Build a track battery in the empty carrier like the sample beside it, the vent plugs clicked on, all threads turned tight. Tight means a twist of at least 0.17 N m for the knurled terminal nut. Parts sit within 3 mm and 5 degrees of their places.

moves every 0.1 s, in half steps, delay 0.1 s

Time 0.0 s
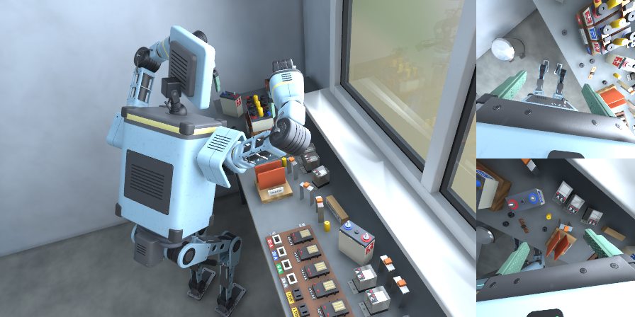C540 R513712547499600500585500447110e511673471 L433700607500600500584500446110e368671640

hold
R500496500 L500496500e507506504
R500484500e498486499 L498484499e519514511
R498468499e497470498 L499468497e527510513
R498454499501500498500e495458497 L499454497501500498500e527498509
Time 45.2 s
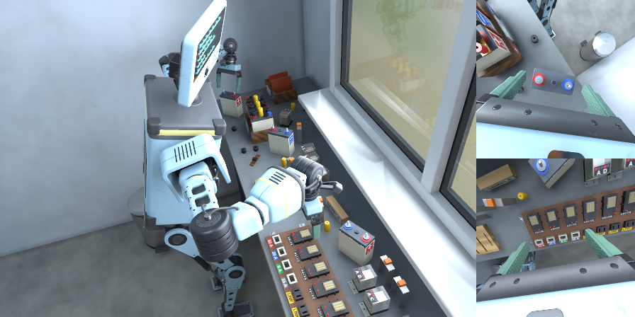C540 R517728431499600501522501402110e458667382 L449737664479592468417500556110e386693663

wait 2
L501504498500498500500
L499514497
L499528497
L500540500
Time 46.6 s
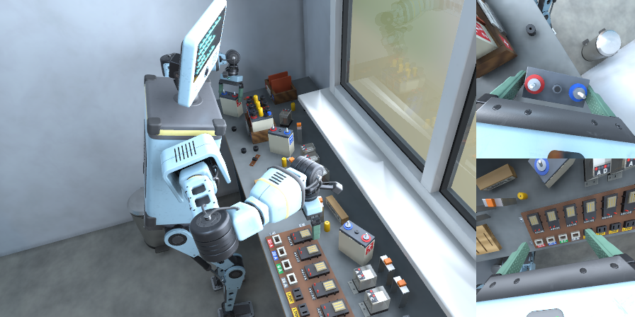C540 R517728431499600501522501402110e458667382 L449752664479592467416500555110e386693663

L500500500500500500460
L499500502500500500460
L500500500500500500490
L500500500500500500490
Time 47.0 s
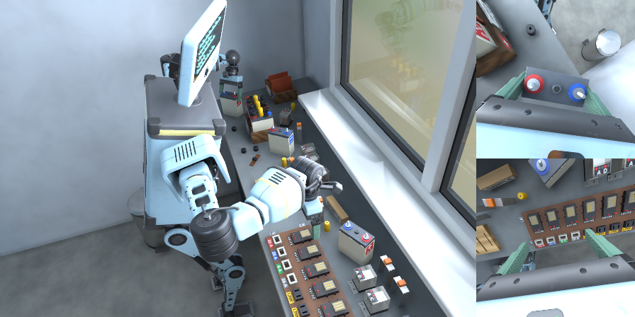C540 R517728431499600501522501402110e458667382 L449752664479592467416500555100e386693663

L500500500500500500490
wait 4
L502484501501506498500
L506462506501516494500
L522422515503540486500
L537390528506564478500
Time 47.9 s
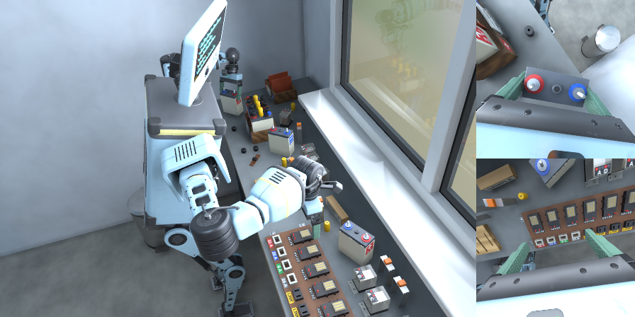C540 R517727432499600501522501402110e458667382 L450746666479594472426503567100e386692663

L562386545509584475500
L581402560511594476500
L596424571513598482500
L602438576514598487500e595458508
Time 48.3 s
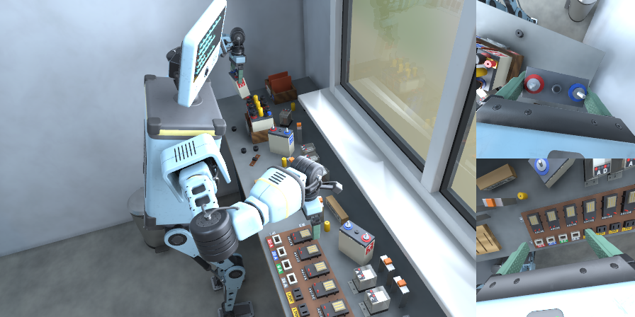C540 R517728432499600501522501402110e458667382 L466726678482598492484505599100e401686666

L604452575513598494500e599454499
L608458577515598497500e602456491
L607470579517594503500e604464483
L607474579517592507500e604470474
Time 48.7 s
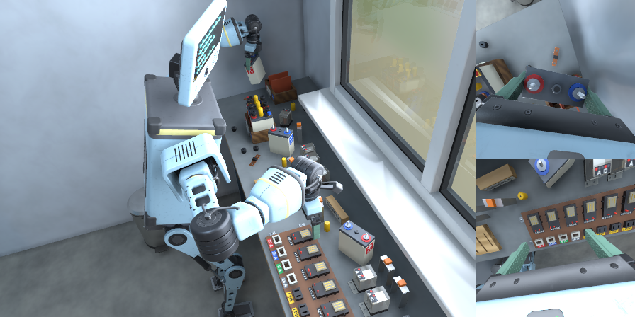C540 R517728432499600501522501402110e458667382 L489719695486598514554496584100e423678664

L604486575518590513500e607476466
L601500573518590517500e612488458
L584506562518576517500e597500459
L559510543514554515500e571508464
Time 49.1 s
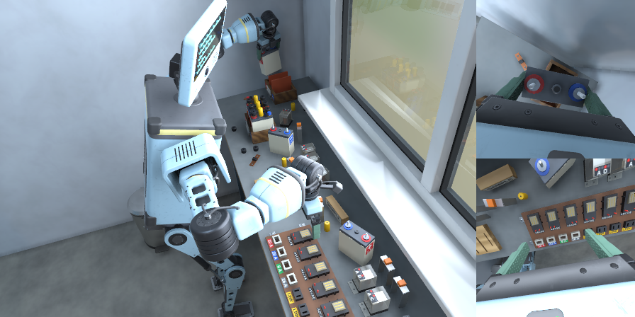C540 R517728432499600500522501402110e458667382 L508719709490594531591496540100e441675659

L531504522508530509500e539506476
L511496509e516500488
L502492501503502499500e504498498
Le498498499
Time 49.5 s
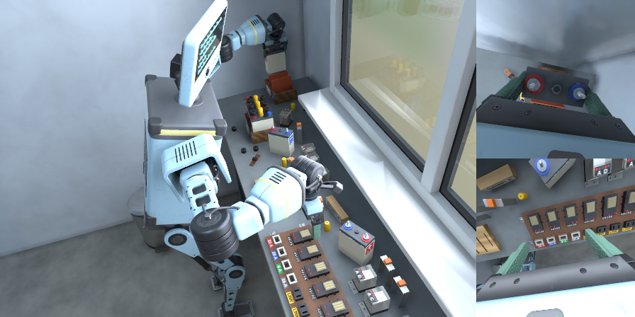C540 R517728432499600501522501402110e458667382 L514722713491592538598500522100e452677654

hold
R499504497502500501500
hold
hold
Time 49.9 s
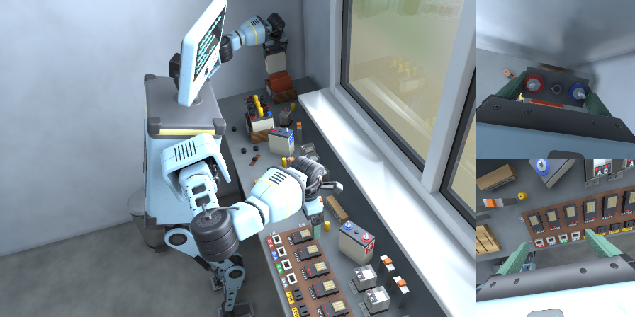C540 R518728432499600501522501402110e458667382 L514722713492592538598500522100e451677654

hold
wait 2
L499490495
hold
L499490497
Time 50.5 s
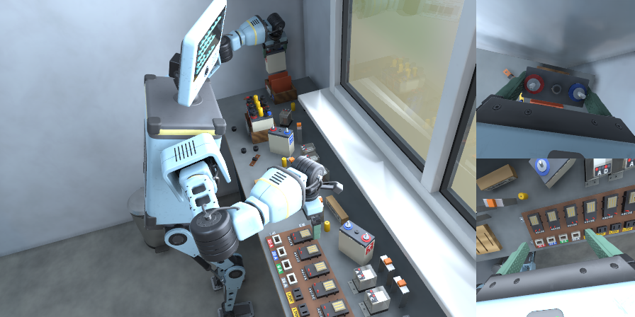C540 R518728432499600501522501402110e458667382 L514722713492592538598500522100e451677654

hold
hold
L499494497
L499498497
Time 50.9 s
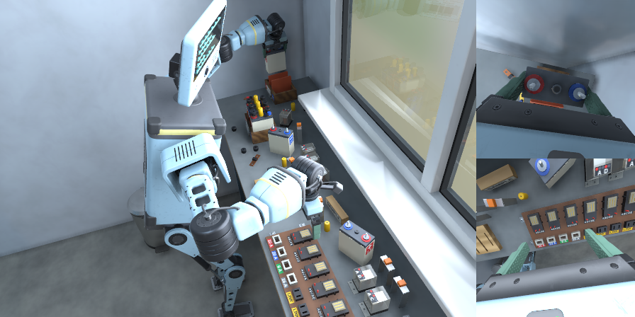C540 R518728432499600501522501402110e458667382 L514722713492592538598500522100e451677654

L498506499500502500500
L498516499
L499532497
L500544496
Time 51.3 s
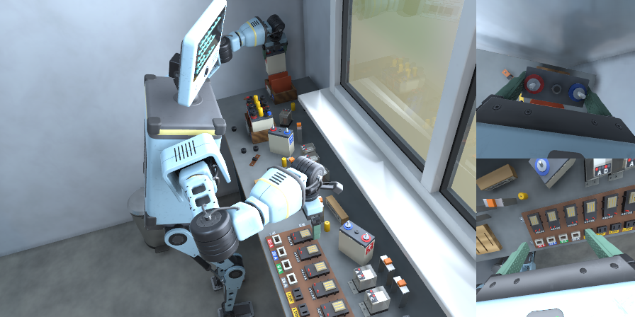C540 R517728432499600501522501402110e458667382 L514726713492592538598500521100e451679654

L499548495
L499546497
R498500499 L500546496
L500548496
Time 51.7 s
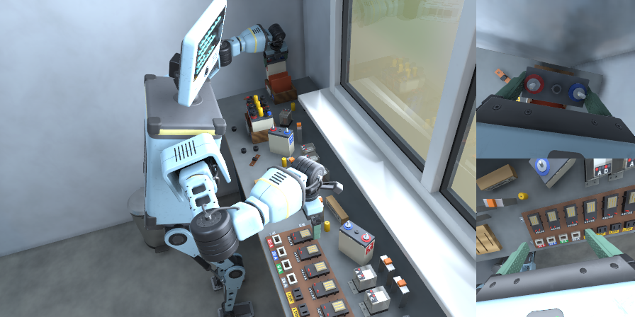C540 R517728432499600501522501402110e458667382 L514738713492592538598500521100e450685655

L500544496
L499538497
L500522496
L498506496
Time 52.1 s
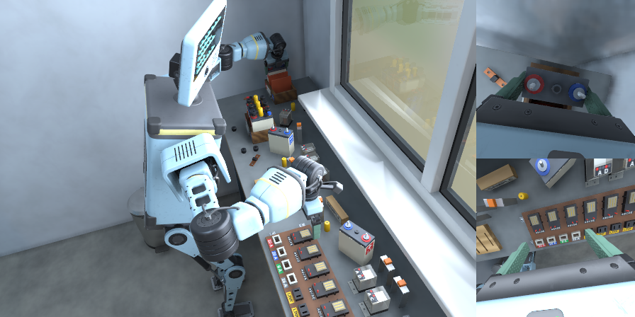C540 R517728432499600501522501402110e458667382 L514750713492592538598500521100e451689655

L499494497
L499494497
hold
hold
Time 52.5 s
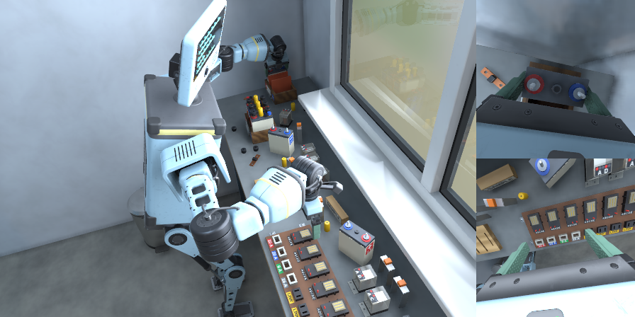C540 R517728432499600501522501402110e458667382 L514750713492592538598500521100e451689655

L499500497500500500510
hold
hold
hold
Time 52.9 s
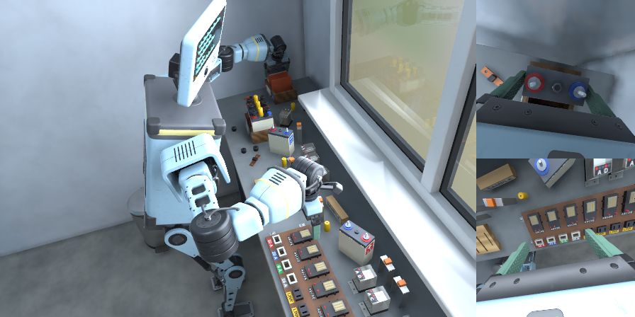C540 R517728431499600501522501402110e458667382 L514750712492592538598500521110e451689654

L499502502
hold
hold
hold
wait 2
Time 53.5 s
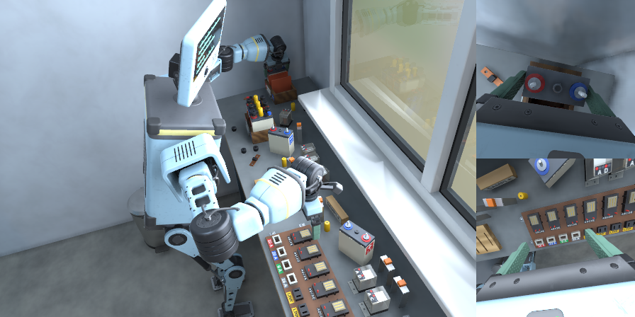C540 R517728432499600501522501402110e458667382 L514750713492592538598500521110e451689655

L499500502
hold
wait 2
L500486500
L499468497
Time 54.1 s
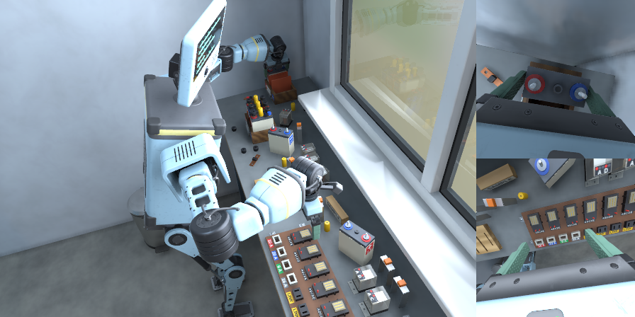C540 R517728432499600501522501402110e458667382 L514750713492592538598500521110e451689655

L500442491499498497500
L503426479498492496500
L505424450498482492500e476454509
L509434420497474489500
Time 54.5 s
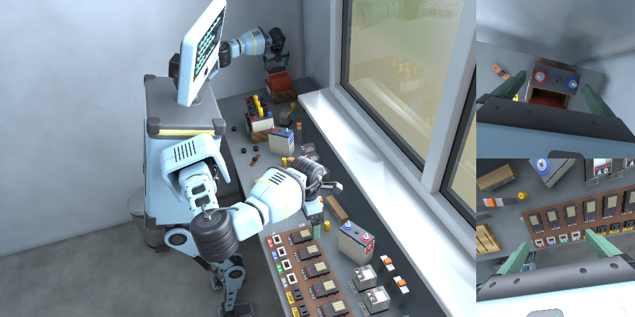C540 R517728432499600501522501402110e458667382 L514737709493593537597498525110e449684656

L511448391496466486500
L515462377495462485500
L515474368495462485500
L516480367495462485500
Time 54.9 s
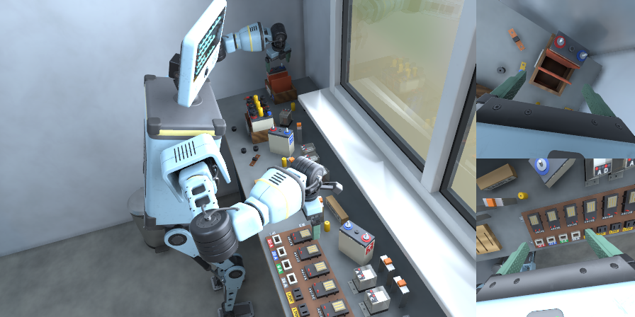C540 R517728432499600501522501402110e458667382 L516727686494594533587489549110e443677658

L517484365494460487500
L517488365494460487500e521486487
L515490364494460487500e528486484
L514492366493460489500e532486479
